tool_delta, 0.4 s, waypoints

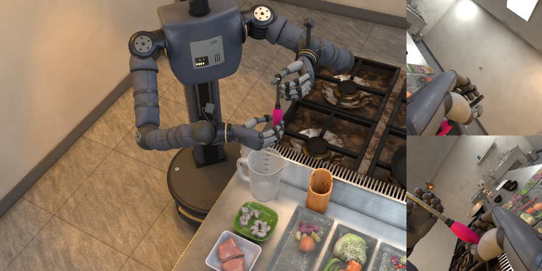R 134 922 875, 87 -1 50, 50 -4 -86, 20, tips 15 27 124, 20 62 125, 4 62 125, -12 63 122, -28 59 109. L 138 784 881, -87 2 -49, -49 12 86, 18, tips 15 -30 124, 21 -64 126, 4 -63 125, -13 -64 122, -27 -66 109. Camera 1271, -7 74 67, 100 9 0

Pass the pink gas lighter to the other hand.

R500500500500500500485t503527491i500481492m500496499r500497499l500500500 L500500500500500500490t500496500i500507499m500505500r500505500l500505500
